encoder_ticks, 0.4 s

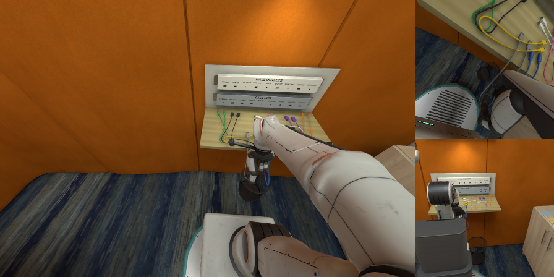R joints 2 -20 141 -27 67 -6, 311 -16 818, -57 0 -82, 80 -21 -56, 0, tips 25 57 155, 27 74 157, 9 64 89, -14 61 79, -31 60 72. Torso joints 352. Base. Camera 19 162 1418, 67 4 -74, 7 -100 0
2069,1818,3656,1741,2812,1985,0,25,57,155,27,74,157,9,64,89,-14,61,79,-31,60,72,352,0,0,2048

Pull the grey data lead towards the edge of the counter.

2069,1817,3662,1743,2806,1988,0,26,67,150,29,65,152,9,64,89,-14,60,80,-31,60,72,352,0,0,2048
